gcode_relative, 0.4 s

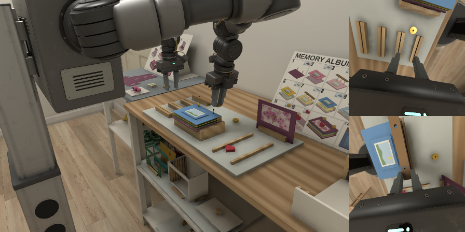R 507 -100 136, 0 21 -98, 100 0 0, 21. L 480 172 133, 0 0 -100, -100 1 0, 36. Base. Camera -115 -812 512, 47 78 -41, 84 -54 -5

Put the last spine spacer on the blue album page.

T1 G91 G1 X-0.8 Y2.3 Z-7.7 A0.0 B0.0 C0.0 S0.0
